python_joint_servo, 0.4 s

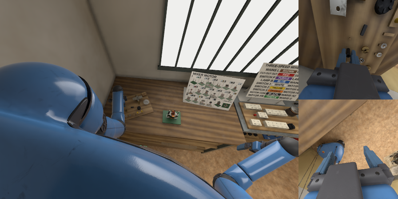R joints 31 15 99 0 -113 -31, 452 -441 202, 0 0 -100, 0 -100 0, 94. L joints 40 11 76 0 -86 -86, 399 486 42, 0 0 -100, -72 -69 0, 18. Torso joints 830. Base. Head 30 58. Camera 90 34 922, 46 27 -85, 50 -87 0
right.servo_j([0.545, 0.258, 1.721, 0.000, -1.980, -0.545])
right.gripper.move(0.094)
left.servo_j([0.703, 0.184, 1.318, -0.001, -1.498, -1.507])
left.gripper.move(0.018)
torso.move(0.830)
base.move(0.000, 0.000, 0.000)
head.move(0.523, 1.012)

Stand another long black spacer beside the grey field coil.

left.servo_j([0.702, 0.182, 1.338, -0.001, -1.516, -1.507])
left.gripper.move(0.000)
